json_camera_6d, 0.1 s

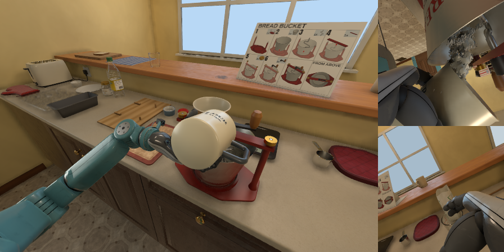R 636 192 60, -53 -11 84, 82 -32 48, 96, tips 15 -18 119, 21 112 120, 4 113 122. L 38 22 347, 76 -46 -45, -47 -87 10, 96, tips 13 11 123, 23 -108 123, 4 -105 125. Base. Head 23 34. Camera 455, 0 -83 -56
{"right": {"position": [0.636, 0.192, 0.060], "rotation": [-0.216, -0.940, -0.265, 0.819, -0.322, 0.476], "gripper": 0.096, "thumb": [0.015, -0.018, 0.119], "index": [0.021, 0.112, 0.120], "middle": [0.004, 0.113, 0.122]}, "left": {"position": [0.038, 0.022, 0.347], "rotation": [0.442, -0.139, 0.886, -0.475, -0.874, 0.099], "gripper": 0.096, "thumb": [0.013, 0.011, 0.123], "index": [0.023, -0.108, 0.123], "middle": [0.004, -0.105, 0.125]}, "base": [0.000, 0.000, 0.000], "head": [0.410, 0.589]}

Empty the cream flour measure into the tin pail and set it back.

{"right": {"position": [0.635, 0.192, 0.059], "rotation": [-0.216, -0.940, -0.265, 0.819, -0.322, 0.475], "gripper": 0.096, "thumb": [0.015, -0.018, 0.119], "index": [0.021, 0.113, 0.120], "middle": [0.004, 0.112, 0.122]}, "left": {"position": [0.041, 0.020, 0.350], "rotation": [0.428, -0.072, 0.901, -0.453, -0.880, 0.145], "gripper": 0.088, "thumb": [0.017, -0.037, 0.125], "index": [0.020, -0.075, 0.129], "middle": [0.005, -0.088, 0.126]}, "base": [0.000, 0.000, 0.000], "head": [0.408, 0.589]}
